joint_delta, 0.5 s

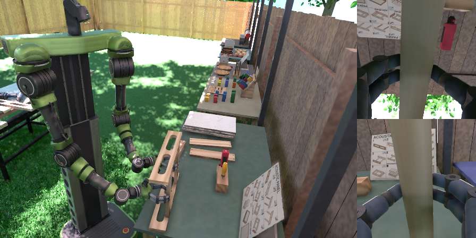R joints -24 8 57 110 -53 -31, 581 121 951, 84 55 0, 55 -84 0, 31, tips 0 -23 144, 12 25 145, -12 25 146. L joints -17 -18 84 -90 -90 24, 438 339 951, 84 55 0, -55 84 0, 31, tips 0 23 143, 12 -25 146, -12 -25 146. Torso joints 752. Base. Camera 1206 -550 1867, -58 67 -46, 73 68 6

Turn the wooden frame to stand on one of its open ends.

R480427725319600666485t500538477i500466485m500466485 L528468590531578504485t500461478i500533485m500533485 B500500500
